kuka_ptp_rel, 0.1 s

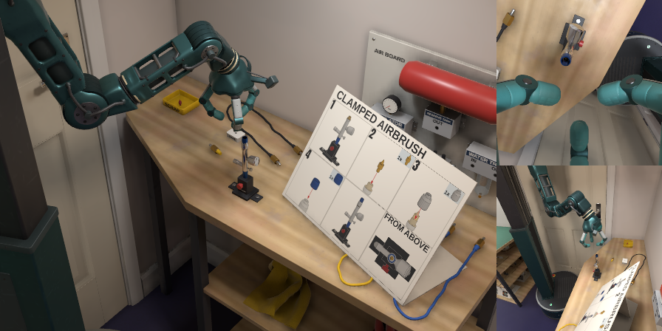R joints 57 13 103 15 -79 158, 337 -343 223, 1 -1 -100, -84 55 -1, 38, tips 0 -28 137, 24 14 137, -24 14 137. Torso joints 838. Camera -934 -701 1171, 75 19 -63, 24 -97 -1

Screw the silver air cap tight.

PTP_REL {A1 0.55, A2 -0.40, A3 2.65, A4 1.66, A5 -2.99, A6 -1.40}
GRIP(54.3)
